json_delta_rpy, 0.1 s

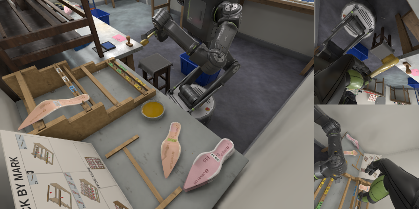R 484 155 1254, 44 1 -90, -2 100 0, 59, tips 13 10 125, 21 84 126, 4 85 126, -10 40 66, -21 39 60. L 382 18 1005, -7 -99 -16, 48 -17 86, 3, tips 16 -42 124, 21 -60 127, 4 -60 126, -13 -59 123, -28 -65 110. Base. Camera 762 837 1387, -28 -60 -75, -90 44 -1

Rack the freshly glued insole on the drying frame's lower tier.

{"right": {"position": {"x": 0.2, "y": -0.6, "z": -0.1}, "grip": 0.61}, "left": {"position": {"x": 0.2, "y": -0.4, "z": -0.1}, "grip": 0.00}, "base": {"forward": 4.5, "left": 1.6, "turn_left": 1.2}}
